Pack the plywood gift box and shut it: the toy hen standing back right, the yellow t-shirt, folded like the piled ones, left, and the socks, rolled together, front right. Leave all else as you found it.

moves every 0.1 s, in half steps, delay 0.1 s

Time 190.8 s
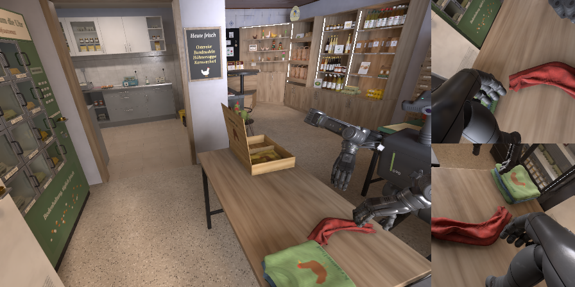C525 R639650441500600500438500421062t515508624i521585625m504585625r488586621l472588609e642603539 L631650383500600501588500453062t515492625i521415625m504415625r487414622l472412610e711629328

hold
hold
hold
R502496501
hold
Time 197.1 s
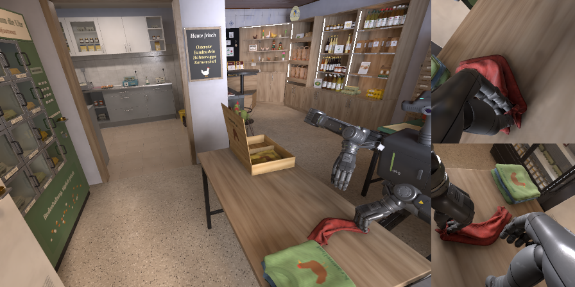C525 R639650441500600500438500421062t515508624i521585625m504585625r488586621l472588609e642603539 L650686414500600500598500479000t514464626i522448626m504449625r487453622l472451609e702644334

hold
hold
hold
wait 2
R498498506499498502500 L500498500500500497500
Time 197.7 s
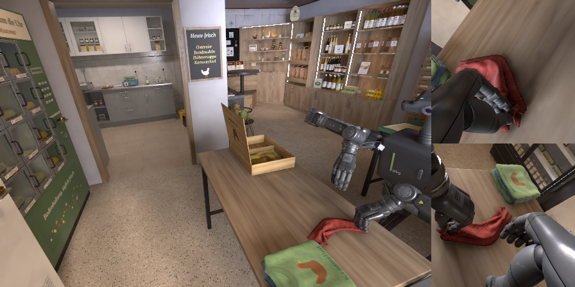C525 R640650441500600500438500421062t515508624i521585625m504585625r488586621l472588609e642603539 L650686414500600500598500479000t514463626i521448626m504449625r487453622l472451609e702644334

R495498512496494502500 L499492502498500493500
R493500518496492502500 L496488502498500490500
R492500522496490502500 L495484503498500490500
R491500524496488502500 L494484501497498487500
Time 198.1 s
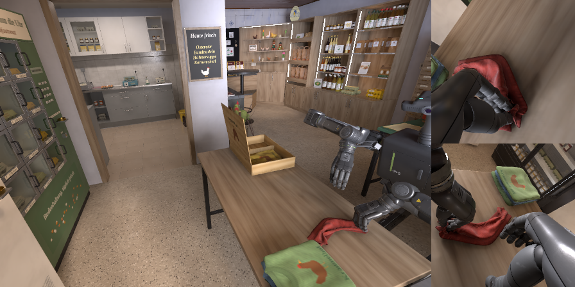C525 R638650444499600498442498418062t515508624i521585625m504585625r488586621l472588609e643605544 L650685414506600499598494479000t514462626i521448626m504448626r487453622l472451609e699642335

R489500522496488502500 L494482501497500487500
R488502521496488502500 L493484502497500487500
R488502521495488503500 L495486503497500487500
R488502521495488503500 L493488502496500489500
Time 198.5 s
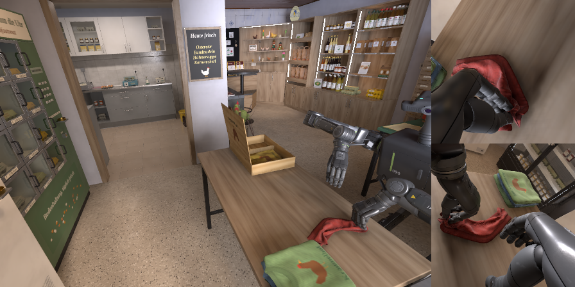C525 R635651448498600495450494414062t515508624i521585625m504585625r488586621l472588609e645610551 L648682414515599497597485480000t514462626i521448626m504448626r487453622l472451609e696639338

R488502521497488503500 L492488504496500489500
R486504520497490503500 L490488502497500487500
R485504521496490502500 L490488502497500487500
R485504521496488502500 L490490502497500487500
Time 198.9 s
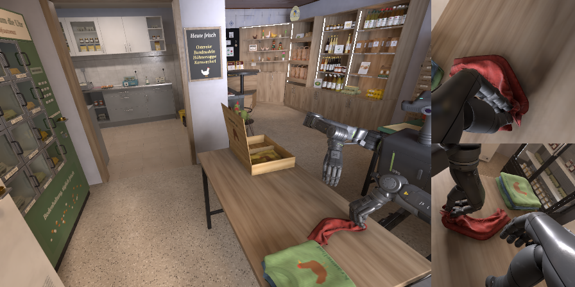C525 R632652452496600492457491410062t515508624i521585625m504585625r488586621l472588609e648614556 L647680415523597495595476480000t514462626i521448626m504448626r487453622l472451609e692637340

R486504520496488502500 L490492502497500487500
R485506518496488502500 L490496502497500487500
R485506518495488503500 L490496502497500487500
R483506520495488503500e516510521 L490498502496500489500
